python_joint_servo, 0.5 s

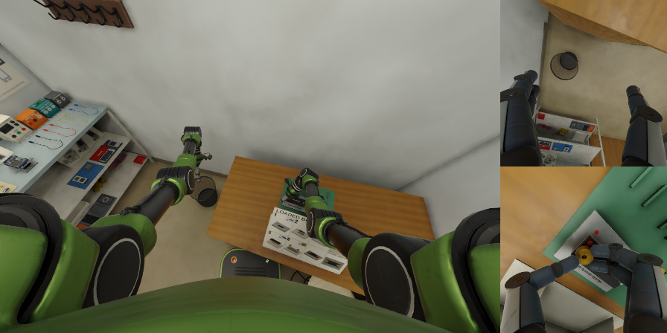R joints 9 19 45 29 -91 43, 484 -231 46, 0 0 -100, 51 -86 0, 13, tips 0 -14 126, 12 17 131, -12 15 131. L joints 8 39 37 -6 -116 -9, 595 304 192, 0 0 -100, -100 0 0, 126, tips 0 75 145, 12 -74 147, -12 -74 147. Torso joints 809. Base. Camera 102 1 1049, 52 2 -86, 3 -100 0
right.servo_j([0.158, 0.323, 0.783, 0.511, -1.595, 0.756])
right.gripper.move(0.013)
right.move_thumb(0.000, -0.014, 0.126)
right.move_index(0.012, 0.017, 0.131)
right.move_middle(-0.012, 0.015, 0.131)
left.servo_j([0.143, 0.684, 0.647, -0.102, -2.023, -0.155])
left.gripper.move(0.126)
left.move_thumb(0.000, 0.075, 0.145)
left.move_index(0.012, -0.074, 0.147)
left.move_middle(-0.012, -0.074, 0.147)
torso.move(0.809)
base.move(0.000, 0.000, 0.000)

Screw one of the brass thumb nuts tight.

right.servo_j([0.177, 0.068, 1.127, 0.760, -0.962, 1.706])
right.gripper.move(0.000)
right.move_thumb(0.000, -0.007, 0.123)
right.move_index(0.012, 0.009, 0.127)
right.move_middle(-0.012, 0.007, 0.127)
left.servo_j([0.143, 0.692, 0.631, -0.102, -2.016, -0.153])
